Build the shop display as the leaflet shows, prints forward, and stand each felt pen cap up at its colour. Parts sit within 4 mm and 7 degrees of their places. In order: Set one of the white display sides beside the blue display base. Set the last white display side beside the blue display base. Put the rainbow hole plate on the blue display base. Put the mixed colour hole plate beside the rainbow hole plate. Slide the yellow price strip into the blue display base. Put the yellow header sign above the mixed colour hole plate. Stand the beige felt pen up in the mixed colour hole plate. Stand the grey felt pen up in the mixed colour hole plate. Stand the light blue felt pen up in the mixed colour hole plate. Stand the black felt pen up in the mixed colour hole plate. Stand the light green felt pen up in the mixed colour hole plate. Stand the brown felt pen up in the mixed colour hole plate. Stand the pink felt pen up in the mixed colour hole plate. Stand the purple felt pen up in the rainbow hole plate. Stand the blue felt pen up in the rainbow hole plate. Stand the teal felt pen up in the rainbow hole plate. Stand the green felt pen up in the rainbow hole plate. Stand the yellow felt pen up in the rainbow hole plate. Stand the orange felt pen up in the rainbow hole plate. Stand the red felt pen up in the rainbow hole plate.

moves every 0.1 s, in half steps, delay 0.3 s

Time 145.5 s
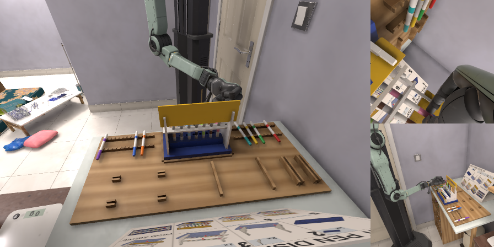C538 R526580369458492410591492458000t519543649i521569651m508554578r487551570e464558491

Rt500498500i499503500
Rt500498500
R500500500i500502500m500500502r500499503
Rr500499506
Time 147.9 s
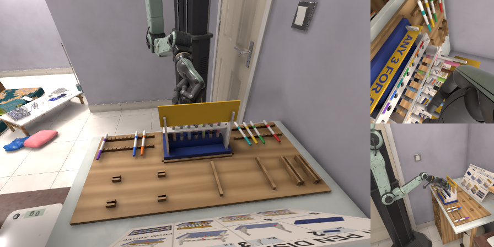C538 R487581373453557433587521456003t519540648i521573651m507552589r487548580e460558500

R422516474526490490500
R416520470528490489500
R408524467530488489500
R407526463529486487500
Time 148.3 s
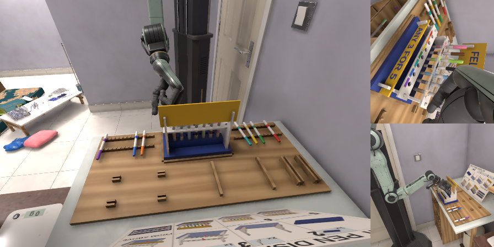C538 R471583369461573444591523467003t519540648i521573651m507552589r487548580e462558487

R412526461527486487500
R419526462525486488500
R429524465521488488500
R437520469517488489500
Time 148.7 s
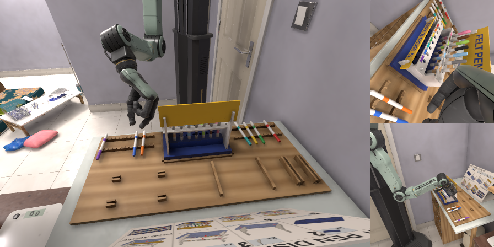C538 R452589362474586457596519481003t519540648i521573651m507552589r487548580e454554466

R441520474515490490500
R444518477515490490500
R447516480514490492500
R450516483512492493500
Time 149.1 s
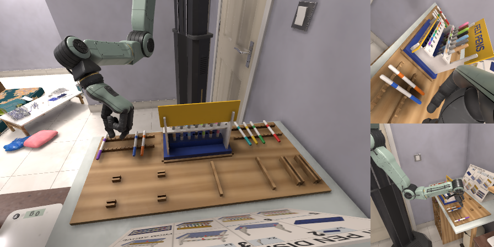C538 R437595355487594469599512494003t519540648i521573651m507552589r487548580e443545448

R459520488510494494500
R462520491509494495500
R473526496507494495500
R483530500
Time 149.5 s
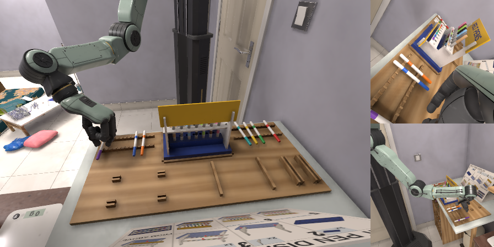C538 R426599351495597478600505502003t519540648i521573651m507552589r487548580e434534435

R493524503502500499500
R499510503
hold
hold
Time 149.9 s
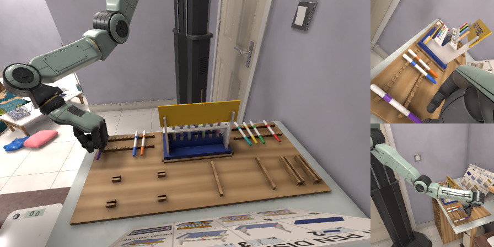C538 R421606351499598482600502505003t519540648i521573651m507552589r487548580e429527429

R497504499
R497510499501502502500
R497514499
R500520500
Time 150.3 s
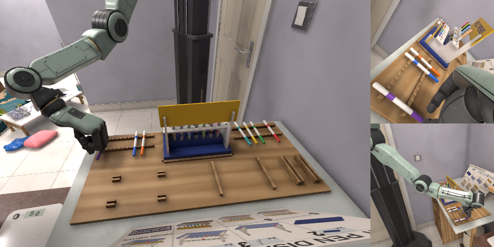C538 R421607351499598482600502505003t519540648i521573651m507552589r487548580e428527428

R500520500
R501518502
R500512500
R500506500
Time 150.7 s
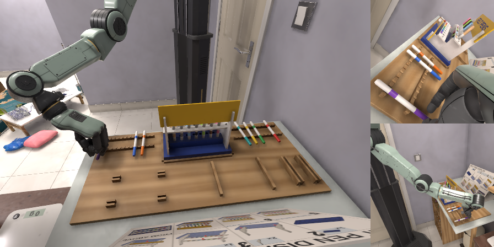C538 R421610351498598483600503504003t519540648i521573651m507552589r487548580e428525427

hold
hold
Rt500501500i500497499
Rt500504500i500494500
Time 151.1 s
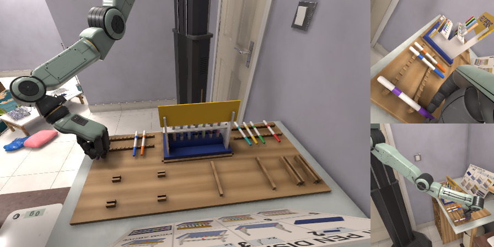C538 R421612351498598483600503504003t519540648i521573651m507552589r487548580e427524426

hold
Rt500504500i500495500
Rt501501500i501497499
Rt501505498i501493497m501500498r500500498
R500498500t501506498m501500496r500500496
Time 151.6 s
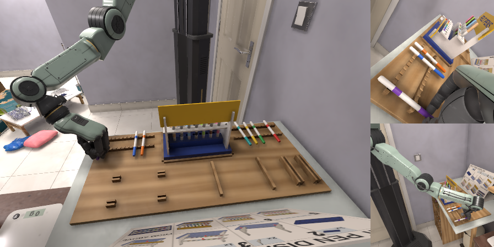C538 R421612351498598483600503504000t519542649i521569651m507552589r487548580e428524426

R499482498t500508498i501493498
R501466497498502501500m500500496r500500496
R507464497496506506500m500500496r500500497
R515470499495508510500m500500496r500500497
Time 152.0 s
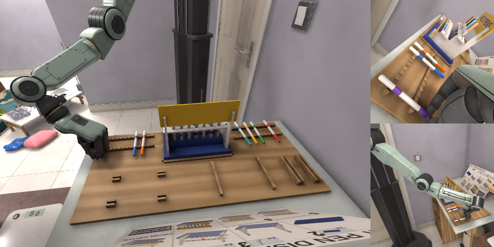C538 R421612351498598483600503504000t520542648i522567650m508552587r487549577e428525427

R520476497494512513500t501506498m500500496r500500497
R526482496491516516500
R532486499487518518500m500501497r500501498
R536486503486518520500
